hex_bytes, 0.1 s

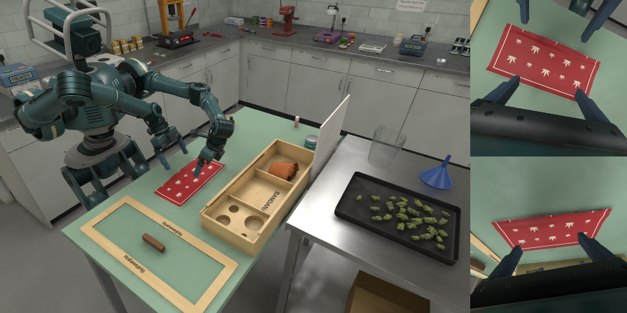R -235 676 903, 37 91 -19, 44 1 90, 110. L -119 674 861, -38 91 19, 41 -1 91, 110. Base. Camera 763, 0 59 81, 100 0 0

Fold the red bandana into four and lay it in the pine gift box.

80582681B82A7D88710008017D781B7DC81687E005800800800
